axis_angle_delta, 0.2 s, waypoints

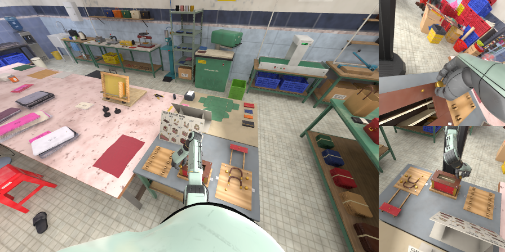R 477 260 158, 0 0 -100, -77 64 0, 19, tips 19 36 149, 31 74 150, 8 74 150, -13 49 80. Base. Head 23 46. Camera 104 32 1011, 64 27 -72, 39 -92 0

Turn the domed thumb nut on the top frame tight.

position: 0.0 0.0 0.0; rotation: 0.00 0.00 -1.00 8.3; gripper: 0.4; thumb: 0.1 0.5 -0.1; index: 0.0 -0.2 -0.1; middle: 0.0 -0.2 -0.2; ring: 0.0 0.0 -0.1
base: 0.0 0.0 0.0
